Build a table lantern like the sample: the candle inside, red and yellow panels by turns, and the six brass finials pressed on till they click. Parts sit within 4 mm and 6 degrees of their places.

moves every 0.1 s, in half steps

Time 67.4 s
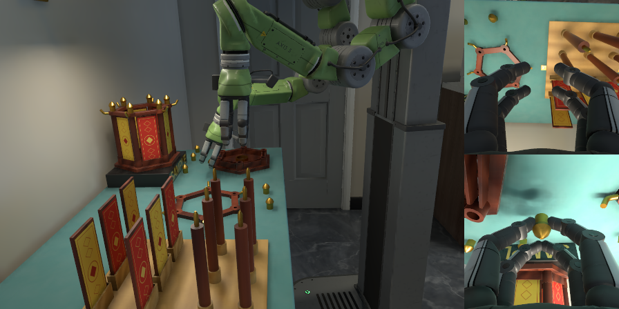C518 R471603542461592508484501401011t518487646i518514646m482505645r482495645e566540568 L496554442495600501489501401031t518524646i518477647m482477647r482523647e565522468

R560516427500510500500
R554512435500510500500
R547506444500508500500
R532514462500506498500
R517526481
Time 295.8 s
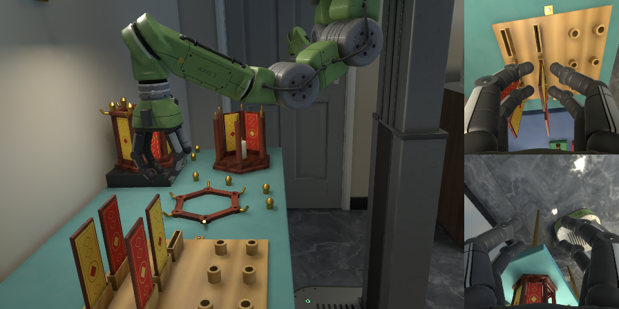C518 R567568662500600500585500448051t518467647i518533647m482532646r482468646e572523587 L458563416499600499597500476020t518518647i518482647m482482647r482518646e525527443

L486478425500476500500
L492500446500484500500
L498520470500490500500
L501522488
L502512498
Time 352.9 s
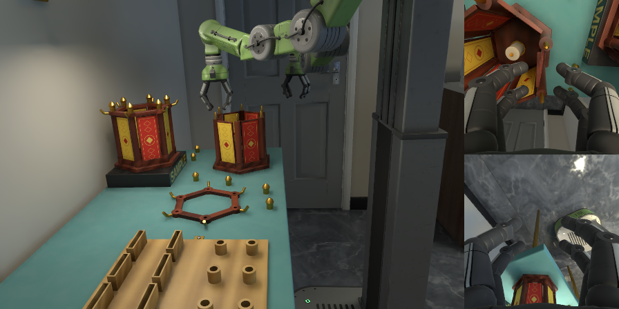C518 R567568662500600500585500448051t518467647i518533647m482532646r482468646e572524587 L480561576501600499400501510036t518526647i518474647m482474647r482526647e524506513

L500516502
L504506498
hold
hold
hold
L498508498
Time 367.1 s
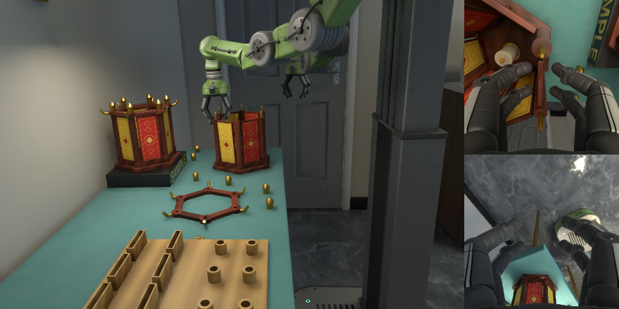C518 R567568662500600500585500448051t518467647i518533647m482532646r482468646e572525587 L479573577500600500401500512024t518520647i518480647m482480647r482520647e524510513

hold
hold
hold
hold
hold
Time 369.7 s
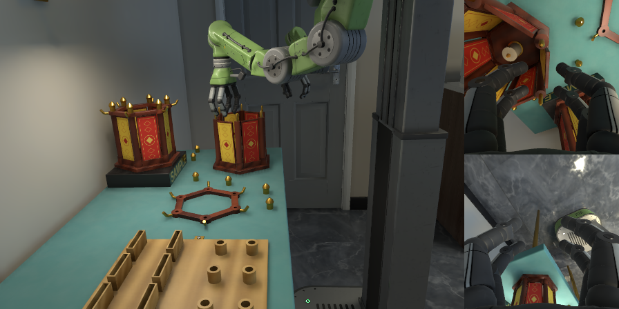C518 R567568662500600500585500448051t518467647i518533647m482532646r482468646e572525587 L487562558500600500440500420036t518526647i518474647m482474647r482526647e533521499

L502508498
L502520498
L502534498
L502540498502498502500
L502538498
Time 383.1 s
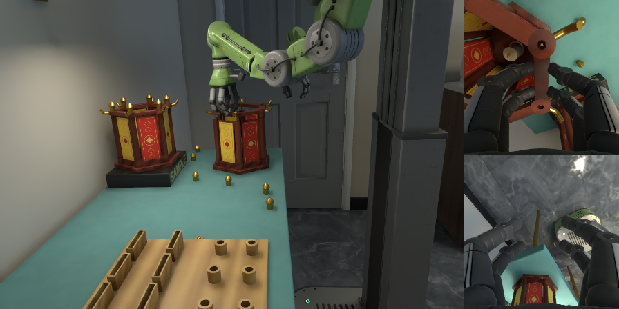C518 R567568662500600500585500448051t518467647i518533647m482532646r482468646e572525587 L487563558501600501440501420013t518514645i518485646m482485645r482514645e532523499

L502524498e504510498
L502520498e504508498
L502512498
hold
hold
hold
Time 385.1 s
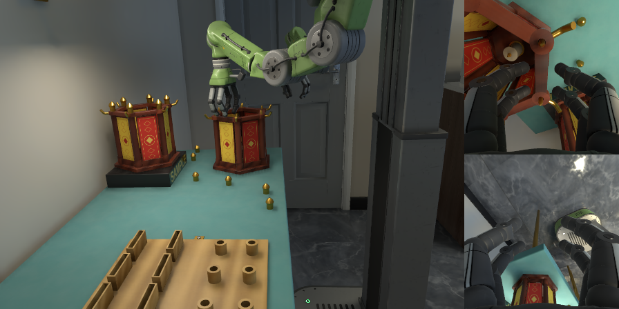C518 R567568662500600500585500448051t518467647i518533647m482532646r482468646e572525587 L487560557501600501440502420032t518524646i518476646m482476646r482524646e532523499

L495444482
L484474467500498500500
L472514446498496500500
L463540429498492500500
L460566423498490500500
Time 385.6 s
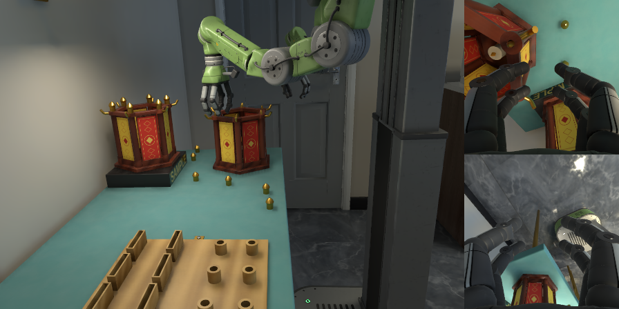C518 R567568662500600500585500448051t518467647i518533647m482532646r482468646e572525587 L481561546501600501444501417032t518524646i518476646m482476646r482524646e531521494

L467588428498488500500
L479606437498488502500
L492614440500490504500
L510610445502492506500
L531600452503496508500
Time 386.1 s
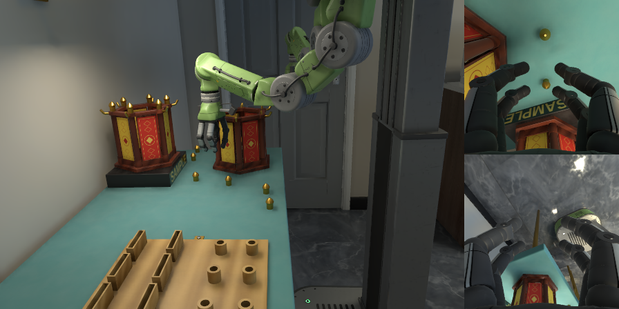C518 R567568662500600500585500448051t518467647i518533647m482532646r482468646e572525587 L478588530499600501451500413032t518524646i518476646m482476646r482524646e535537482

L539586463503498508500
L532574478502498506500
L517552491
L508530497
L502510500
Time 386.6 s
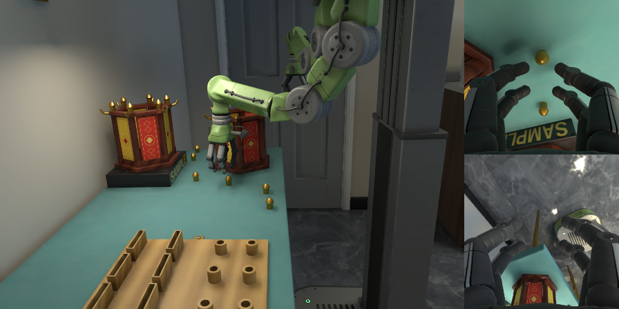C518 R567568662500600500585500448051t518467647i518533647m482532646r482468646e572525588 L483603527496600502452500412032t518524646i518476646m482476646r482524646e544544475

hold
hold
hold
L502508496
L502522498
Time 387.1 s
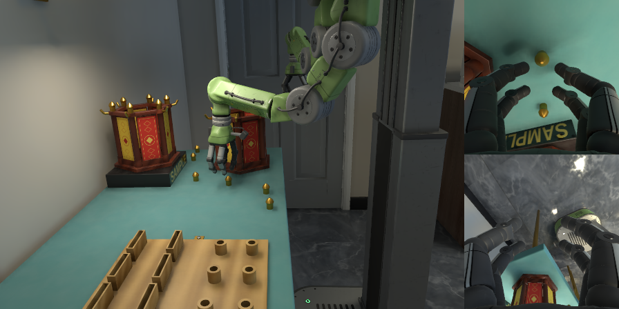C518 R567568662500600500585500448051t518467647i518533647m482532646r482468646e572525587 L483604526496600502452500412032t518524646i518476646m482476646r482524646e544544475

L502538498502500502500
L502546498
L502542496
L502528496
L502514496
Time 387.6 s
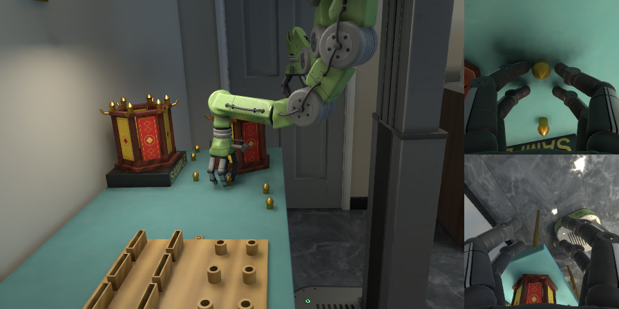C518 R567568662500600500585500448051t518467647i518533647m482532646r482468646e572525588 L483614526495600503452500413032t518524646i518476646m482476646r482524646e545546475

hold
hold
Lt500499500i500502500m500502500r500498500
Lt500497500i500505500m500505500r500496500
hold
Lt500497500i500505500m500505500r500496500
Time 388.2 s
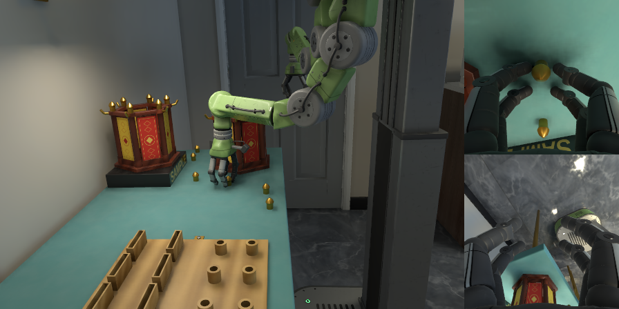C518 R567568662500600500585500448051t518467647i518533647m482532646r482468646e572525588 L483614526495600503452500412025t518521646i518480646m482480646r482521646e545546474

Lt500497500i500505500m500505500r500496500
Lt500497500m500505500r500496500
Lt500497500i500505500m500505500r500496500
Lt500497500i500505500m500505500r500496500
Lt500497500i500505500m500505500r500496500
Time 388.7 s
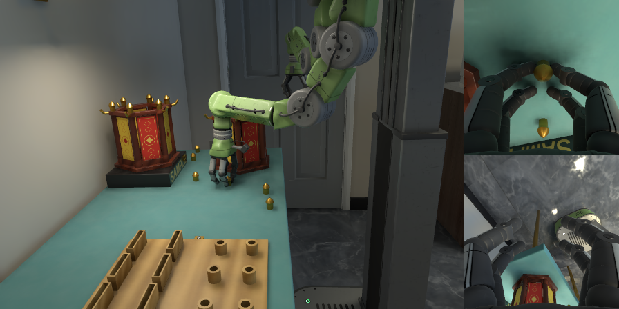C518 R567568662500600500585500448051t518467647i518533647m482532646r482468646e572525588 L483614526495600503452500412016t518518646i518485647m482487646r482515646e545546474

Lt500501501i500499500m500505500r500496501
Lm500505500r500496500
Li500499499m500505500r500496500
Lm500505500r500495500
Lm500504500r500495500
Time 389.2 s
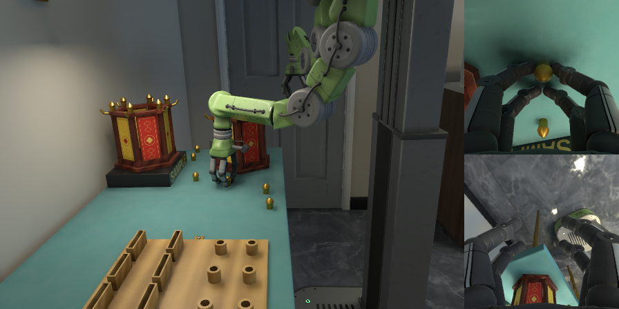C518 R567568662500600500585500448051t518467647i518533647m482532646r482468646e572525588 L483614526495600503452500412018t518519647i518485646m482494647r482509647e545546474

Lr500495500
Lt500498499i500501500m500502499r500498499
Lt500488496i500514495m500515493r500486493
Lt500497500i500501501m500502500r500497500
Lt500498499i500503499m500505498r500495498
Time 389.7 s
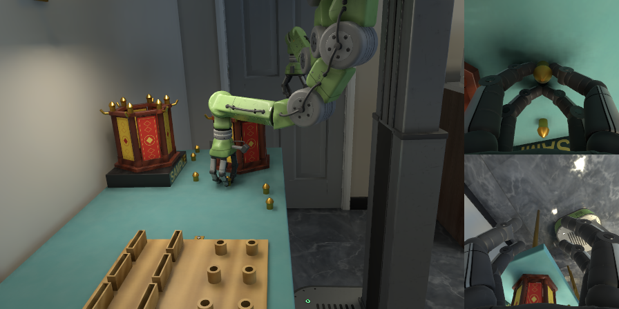C518 R567568662500600500585500448051t518467647i518533647m482532646r482468646e572525588 L483614526495600503452500412015t518516647i518485647m482495647r482508647e545546474

Lt500491496i500515494m500516492r500484492
Lt500482492i500526486m500527483r500473484
Lt500479490i500530483m500531479r500469480
L500496498t500487494i500518490m500528482r500472483
L500480498t500487494i500517491m500529482r500470482
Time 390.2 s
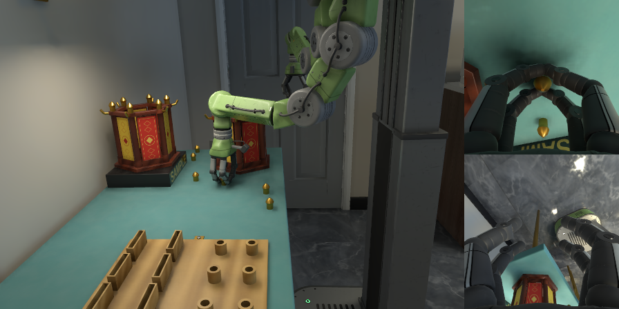C518 R567568662500600500585500448051t518467647i518533647m482532646r482468646e572525588 L483613526495600503452500413000t518508643i518497641m482496646r482506646e545546474

L502462500t500502504i500495506m500500501r500498501
L504454500t500502503
L502456498t500500502i500498504r500498500
L502472498t500496500i500502501m500502499
hold
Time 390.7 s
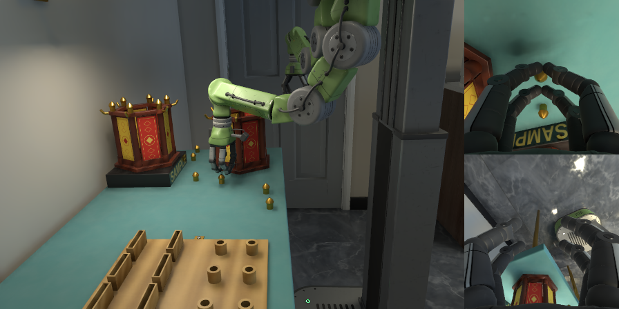C518 R567568662500600500585500448051t518467647i518533647m482532646r482468646e572525588 L483604526495600503452500412000t518508647i518494647m482494648r482507648e545545474

Lt500496500
Lt500493497i500512495m500513494r500486494
Lt500497498i500508496m500508496r500492496
Lt500497498i500507497r500492497
L500496498500498500500t500498499i500506497m500506497r500494497
L498492500500492500500t500503500i500498499m500498499r500502499
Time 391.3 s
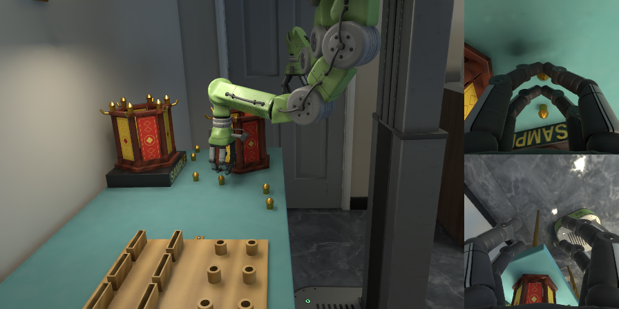C518 R567568662500600500585500448051t518467647i518533647m482532646r482468646e572525588 L483604526495600503452500412000t518507647i518495647m482494647r482506647e545545475

L490488503500484500500t500512500i500487500m500487499r500513499
L478486506500472500500t500516500i500481500m500482500r500518500
L472488504500466500500m500484500
L478494502500472500500r500510500
L486500501500482500500m500497500r500504500
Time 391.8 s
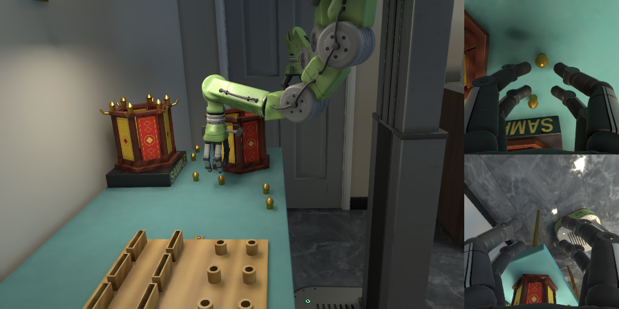C518 R567568662500600500585500448051t518467647i518533647m482532646r482468646e572525588 L478602528495600501472500404030t518524647i518477647m482477647r482523647e541543478

L494504500m500499500r500501500
hold
hold
hold
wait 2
L502500500
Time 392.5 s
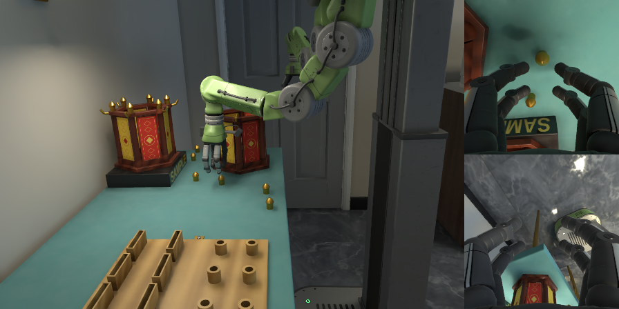C518 R567568662500600500585500448051t518467647i518533647m482532646r482468646e572525587 L477602528495600501476500403032t518524647i518476647m482476647r482524647e540543478

hold
hold
L502508498
L502522498
L500538496500498500500
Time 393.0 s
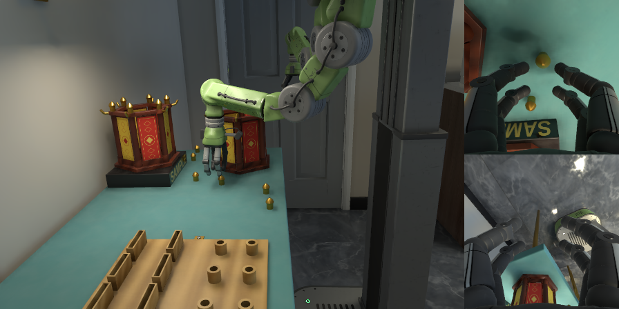C518 R567568662500600500585500448051t518467647i518533647m482532646r482468646e572525587 L477606528495600501476500403032t518524647i518476647m482476647r482524647e540543478

L500548496
L500544496
L500530496502500500500
L502514496
hold
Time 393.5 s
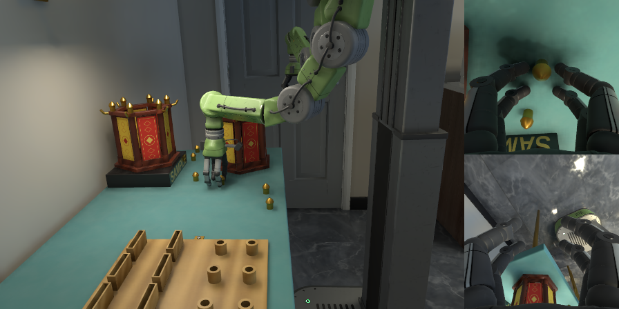C518 R567568662500600500585500448051t518467647i518533647m482532646r482468646e572525587 L477614528495600501476500403032t518524647i518476647m482476647r482524647e539544478

hold
Lt500497500i500503500m500503500r500497500
Lt500495500i500505500m500505500r500494500
Lt500495500i500505500m500505500
Lt500495500i500505500m500505500r500494500
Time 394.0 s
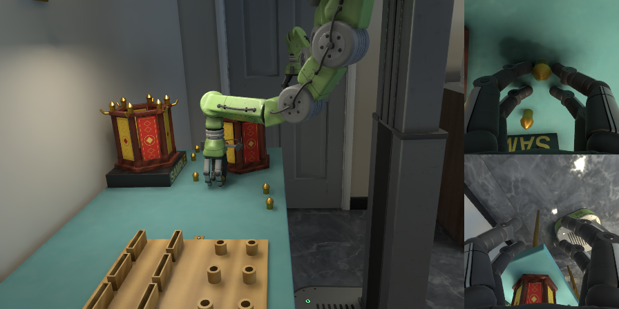C518 R567568662500600500585500448051t518467647i518533647m482532646r482468646e572525587 L477614528495600502476500403023t518519647i518480647m482480647r482519647e539544478

Lt500495500i500505500m500505500r500494500
Lt500495500i500505500m500505500r500494500
Lt500495500i500505500m500505500r500494500
Lt500500499i500501500m500505500r500494500
Lm500505500r500494500
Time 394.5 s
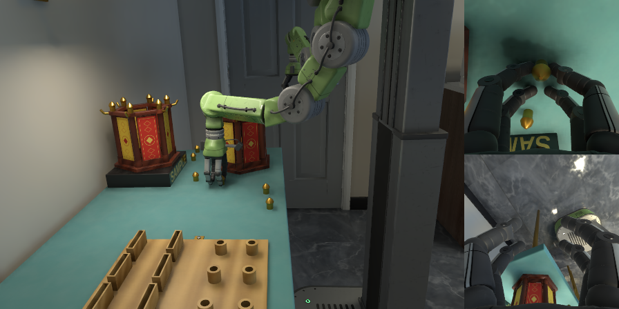C518 R567568662500600500585500448051t518467647i518533647m482532646r482468646e572525587 L477614528495600502476500403017t518516647i518483647m482487647r482511647e539544478

Lt500501500m500505500r500494500
Lm500505500r500494500
Lm500506499
Lt500498499i500503499m500501499r500498499
Lt500489496i500516494m500513494r500486493
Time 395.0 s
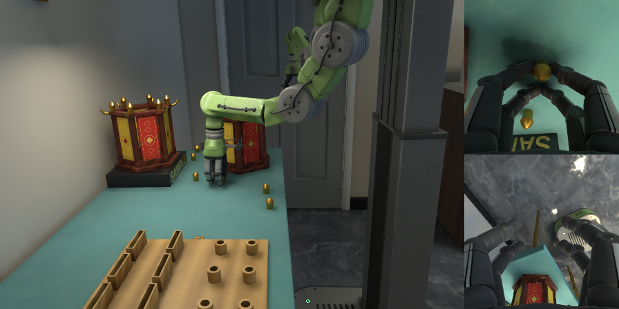C518 R567568662500600500585500448051t518467647i518533647m482532646r482468646e572525587 L477614528495600502476500403016t518516647i518484647m482492647r482506647e539544478

Lt500481491i500528486m500525485r500474484
Lt500478489i500531483m500529482r500471481
L502496500t500478489i500531483m500529482r500471481
L502480500i500530484
L502462498t500482492i500527487m500525486r500475485
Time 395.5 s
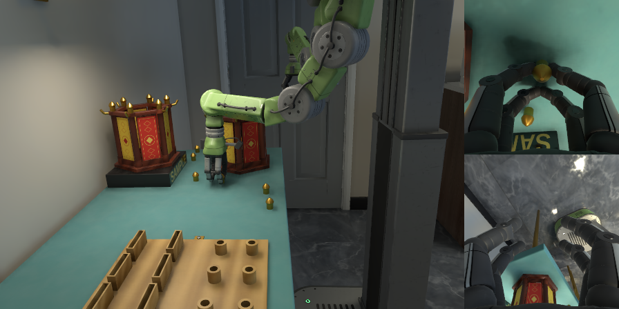C518 R567568662500600500585500448051t518467647i518533647m482532646r482468646e572525587 L477612528495600502476500403012t519514646i518486646m482494645r482504646e540544478

L500452498t500488495i500518492m500516492r500483491
L500456498t500489496i500516493m500515493r500485492
L502472498
hold
hold
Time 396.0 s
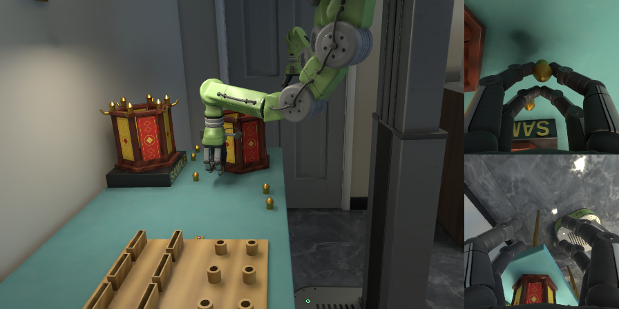C518 R567568662500600500585500448051t518467647i518533647m482532646r482468646e572525587 L477604528495600502476500403013t519515647i518486646m482493646r482504646e540543478

L500498500
L500494500
L502480500
L504462500500498500500
L507428510500490498500
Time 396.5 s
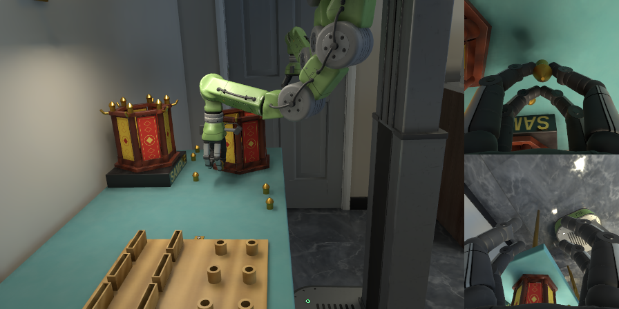C518 R567568662500600500585500448051t518467647i518533647m482532646r482468646e572525587 L477599528495600501478500403013t519515647i518486646m482493646r482504646e540543478

L509398519498482496500t500487495i500518493m500517492r500483491
L510380529498476496500
L511374537498474496500t500484493i500521490m500520489r500479488
L516374549500476498500t500482492i500525488m500524487r500476486
L524382560500478498500t500480490i500528485m500527484r500473483
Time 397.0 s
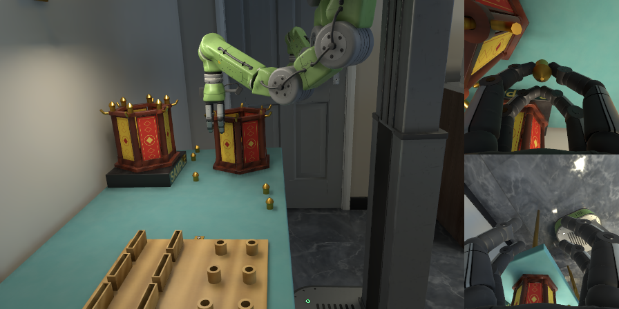C518 R567568662500600500585500448051t518467647i518533647m482532646r482468646e572525588 L480569538497600500498500400012t519514646i518486646m482494646r482504646e535533486

L541398573498476498500t500478489i500531483m500529482r500471481
L558418582498476500500t500476487i500534480m500532479r500468478
L577446589498474502500t499479489i500531483m500529482r500471481
L589472590498474502500t499477488i500534480m500532479r500468478
L595488593500472502500t500479490i500532483m500529482r500471481
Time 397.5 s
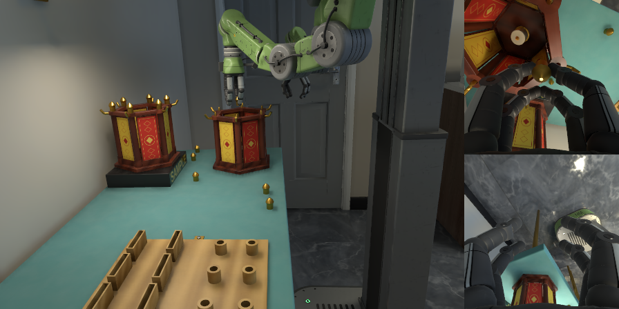C518 R567568662500600500585500448051t518467647i518533647m482532646r482468646e572525587 L498554561496600497521498402011t518513646i518486646m482494645r482504646e537519500

L593492593500474502500t500477488i500534480m500531479r500468478
L587490590500474500500
L578488581500478500500
L558502558500484502500
L537522533502490502500
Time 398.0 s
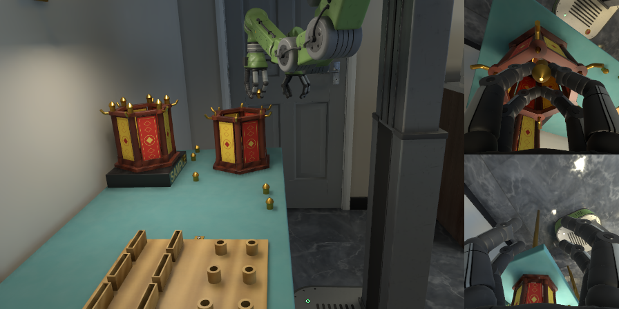C518 R567568662500600500585500448051t518467647i518533647m482532646r482468646e572525587 L516553581495600494539497408011t518513646i518486646m482494645r482504646e544515515

L517524513
L506512502t500480490i500532483m500529483r500471481
Lt500485493i500524488m500521488r500478487
Lt500490496i500517493m500514493r500485492
hold
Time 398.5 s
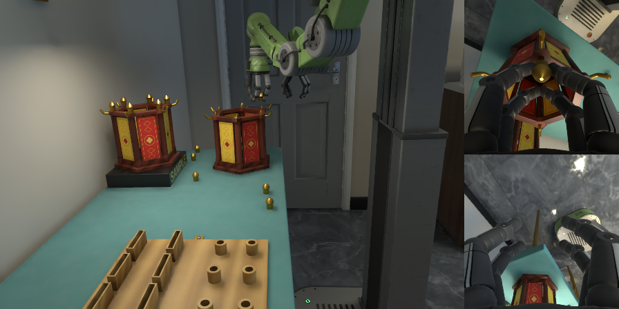C518 R567568662500600500585500448051t518467647i518533647m482532646r482468646e572525587 L518556582495600496540498408012t518514646i518486646m482493646r482504646e544518516

hold
L502502496
L502508496502500502500
L502512496
L502514496502500502500
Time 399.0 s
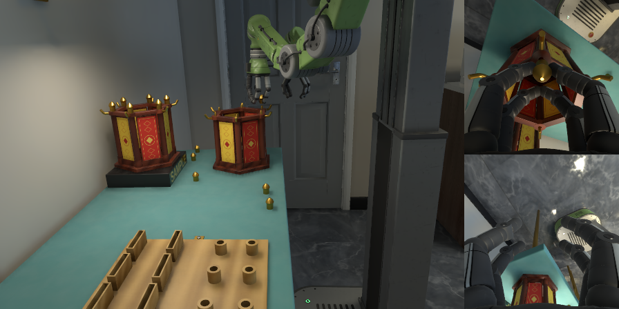C518 R567568662500600500585500448051t518467647i518533647m482532646r482468646e572525587 L518558582494600497540499408012t518514646i518486646m482493646r482504646e545520515

L500512496502500502500
L502512496502500502500e504506496
L502510498e502502498
L502512498e502504500
L502514498e500506500
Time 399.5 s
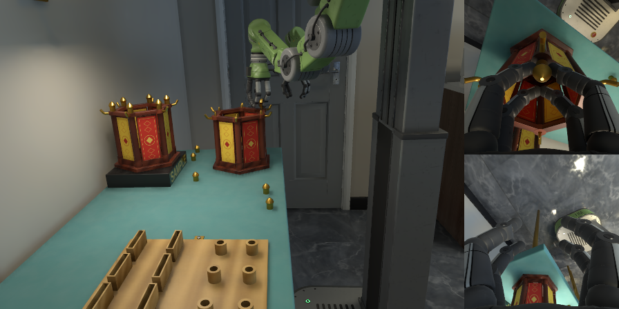C518 R567568662500600500585500448051t518467647i518533647m482532646r482468646e572525587 L517562582493600498540501408012t518514646i518486646m482493646r482504646e545522514

L502514496
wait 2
L502504496t500491496i500514494m500513494r500487493
Lt500497499i500505498m500505498r500495498
Lt500501500i500499500m500499500r500501500
Lt500501500i500499500r500501500
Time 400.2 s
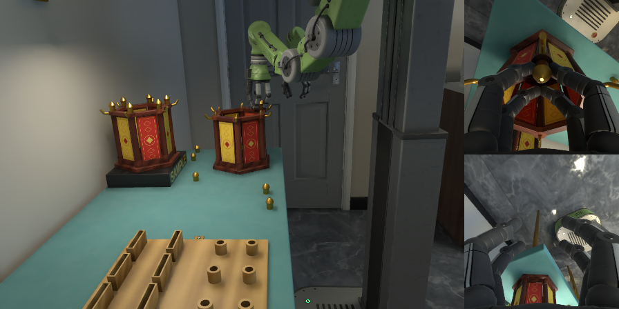C518 R567568662500600500585500448051t518467647i518533647m482532646r482468646e572525587 L517563582493600498540501408014t518515646i518485646m482492646r482505646e545523513

Lt500502500i500498500m500498500r500502500
Lt500502500m500498500r500502500
Lt500506500i500494501m500493500r500507500
L502500498t500511500i500489501m500487500r500516500
Lt500512500i500487501
